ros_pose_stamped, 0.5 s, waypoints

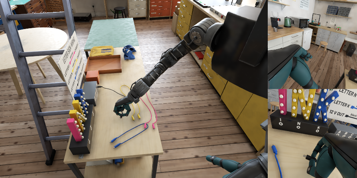R 466 -381 55, 22 18 -96, 63 -78 0, 1, tips 18 34 106, 19 55 108, 7 45 62, -10 43 56. L 521 133 364, 18 -66 -73, -98 -20 -6, 96, tips 15 12 123, 21 -106 124, 4 -106 125, -13 -107 122. Base. Camera 744 170 812, -42 -62 -66, -81 59 -3
right_pose: {position: {x: 0.4655, y: -0.3815, z: 0.0549}, orientation: {x: -0.933, y: -0.330, z: -0.136, w: 0.051}}
right_gripper: {position: 0.0007}
right_thumb: {thumb_x: 0.0179, thumb_y: 0.0345, thumb_z: 0.1062}
right_index: {index_x: 0.0189, index_y: 0.0552, index_z: 0.1083}
right_middle: {middle_x: 0.0066, middle_y: 0.0453, middle_z: 0.0624}
right_ring: {ring_x: -0.0101, ring_y: 0.0428, ring_z: 0.0560}
left_pose: {position: {x: 0.5206, y: 0.1328, z: 0.3640}, orientation: {x: 0.715, y: -0.594, z: 0.302, w: 0.212}}
left_gripper: {position: 0.0960}
left_thumb: {thumb_x: 0.0150, thumb_y: 0.0120, thumb_z: 0.1231}
left_index: {index_x: 0.0211, index_y: -0.1056, index_z: 0.1242}
left_middle: {middle_x: 0.0040, middle_y: -0.1062, middle_z: 0.1253}
left_ring: {ring_x: -0.0126, ring_y: -0.1069, ring_z: 0.1215}
base: {forward: 0.0000, left: 0.0000, turn_left: 0.000}

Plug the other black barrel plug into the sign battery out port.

right_pose: {position: {x: 0.4075, y: -0.5190, z: 0.0656}, orientation: {x: -0.977, y: -0.155, z: -0.132, w: 0.062}}
right_gripper: {position: 0.0003}
right_thumb: {thumb_x: 0.0183, thumb_y: 0.0402, thumb_z: 0.1037}
right_index: {index_x: 0.0196, index_y: 0.0497, index_z: 0.1052}
right_middle: {middle_x: 0.0066, middle_y: 0.0450, middle_z: 0.0631}
right_ring: {ring_x: -0.0100, ring_y: 0.0420, ring_z: 0.0566}
left_pose: {position: {x: 0.5207, y: 0.1328, z: 0.3638}, orientation: {x: 0.715, y: -0.594, z: 0.301, w: 0.211}}
